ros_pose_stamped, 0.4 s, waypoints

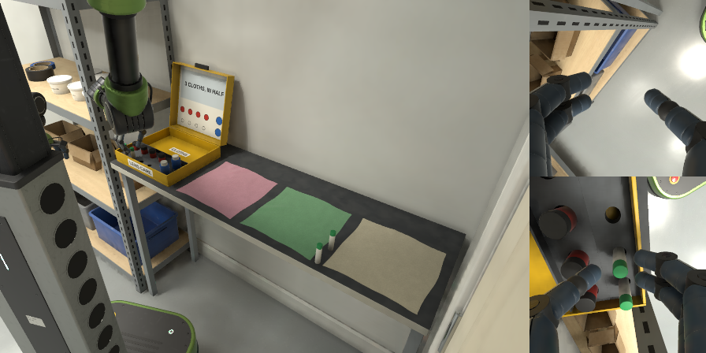R 451 86 81, -1 4 -100, -90 44 3, 31, tips 0 -24 146, 12 23 147, -12 23 146. L 269 251 82, 47 8 -88, -87 -15 -48, 50, tips 0 34 145, 12 -32 147, -12 -32 147. Base. Camera -578 -662 718, 82 19 -54, 24 -97 2
right_pose: {position: {x: 0.4505, y: 0.0855, z: 0.0813}, orientation: {x: -0.527, y: 0.850, z: 0.020, w: 0.008}}
right_gripper: {position: 0.0308}
right_thumb: {thumb_x: 0.0000, thumb_y: -0.0245, thumb_z: 0.1459}
right_index: {index_x: 0.0115, index_y: 0.0235, index_z: 0.1466}
right_middle: {middle_x: -0.0115, middle_y: 0.0235, middle_z: 0.1464}
left_pose: {position: {x: 0.2688, y: 0.2512, z: 0.0819}, orientation: {x: -0.741, y: 0.624, z: -0.158, w: 0.189}}
left_gripper: {position: 0.0496}
left_thumb: {thumb_x: 0.0000, thumb_y: 0.0342, thumb_z: 0.1454}
left_index: {index_x: 0.0115, index_y: -0.0325, index_z: 0.1467}
left_middle: {middle_x: -0.0115, middle_y: -0.0325, middle_z: 0.1467}
base: {forward: 0.0000, left: 0.0000, turn_left: 0.000}

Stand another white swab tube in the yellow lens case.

right_pose: {position: {x: 0.4505, y: 0.0714, z: 0.1184}, orientation: {x: -0.518, y: 0.855, z: 0.020, w: 0.008}}
right_gripper: {position: 0.0306}
right_thumb: {thumb_x: 0.0000, thumb_y: -0.0244, thumb_z: 0.1459}
right_index: {index_x: 0.0115, index_y: 0.0236, index_z: 0.1465}
right_middle: {middle_x: -0.0115, middle_y: 0.0236, middle_z: 0.1464}
left_pose: {position: {x: 0.2689, y: 0.2513, z: 0.0819}, orientation: {x: -0.741, y: 0.624, z: -0.158, w: 0.189}}
left_gripper: {position: 0.0499}
left_thumb: {thumb_x: 0.0000, thumb_y: 0.0344, thumb_z: 0.1454}
left_index: {index_x: 0.0115, index_y: -0.0328, index_z: 0.1468}
left_middle: {middle_x: -0.0115, middle_y: -0.0328, middle_z: 0.1468}
base: {forward: -0.0001, left: -0.0001, turn_left: 0.000}
